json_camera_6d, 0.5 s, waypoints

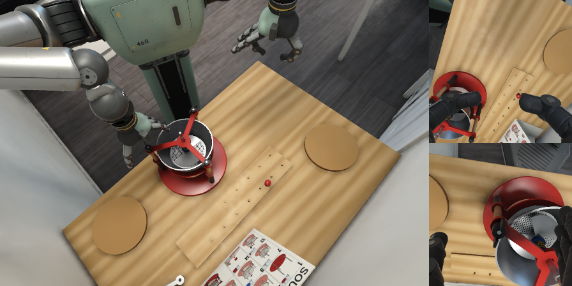R -204 5 739, 8 39 92, 53 -79 29, 126, tips 0 -75 145, 23 75 146, 0 73 147, -23 74 147. L 158 -235 677, 7 43 90, 91 33 -23, 40, tips 0 29 129, 23 -102 129, 0 -28 130, -23 -102 129. Base. Camera 873, -7 -43 -90
{"right": {"position": [-0.204, 0.005, 0.739], "rotation": [-0.841, -0.470, 0.267, 0.535, -0.794, 0.290], "gripper": 0.126, "thumb": [0.000, -0.075, 0.145], "index": [0.023, 0.075, 0.146], "middle": [0.000, 0.073, 0.147], "ring": [-0.023, 0.074, 0.147]}, "left": {"position": [0.158, -0.235, 0.677], "rotation": [0.400, -0.839, 0.369, 0.914, 0.334, -0.232], "gripper": 0.040, "thumb": [0.000, 0.029, 0.129], "index": [0.023, -0.102, 0.129], "middle": [0.000, -0.028, 0.130], "ring": [-0.023, -0.102, 0.129]}, "base": [0.000, 0.000, 0.000]}

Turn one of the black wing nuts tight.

{"right": {"position": [-0.193, -0.003, 0.717], "rotation": [-0.841, -0.469, 0.267, 0.535, -0.794, 0.290], "gripper": 0.102, "thumb": [0.000, -0.060, 0.145], "index": [0.023, 0.058, 0.147], "middle": [0.000, 0.057, 0.147], "ring": [-0.023, 0.059, 0.147]}, "left": {"position": [0.157, -0.235, 0.676], "rotation": [0.399, -0.838, 0.371, 0.914, 0.335, -0.229], "gripper": 0.040, "thumb": [0.000, 0.029, 0.128], "index": [0.023, -0.102, 0.130], "middle": [0.000, -0.029, 0.131], "ring": [-0.023, -0.103, 0.130]}, "base": [0.001, 0.000, 0.000]}
